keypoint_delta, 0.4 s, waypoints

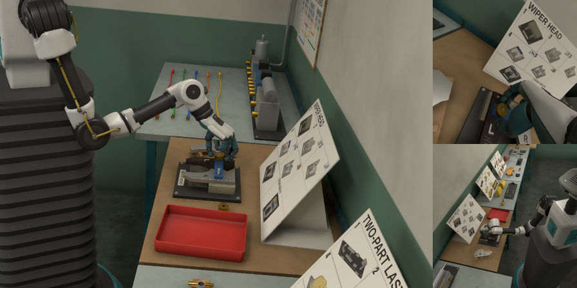R 69 685 1386, -1 100 1, 98 1 -21, 37, tips 15 21 124, 24 73 125, 6 73 125, -10 40 67, -21 39 60. Base. Camera 764, 4 42 90, 100 -9 0

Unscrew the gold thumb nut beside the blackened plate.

R501502502535499530466499466t500507500i500493500m500492500r500500500l500500500 B500500500
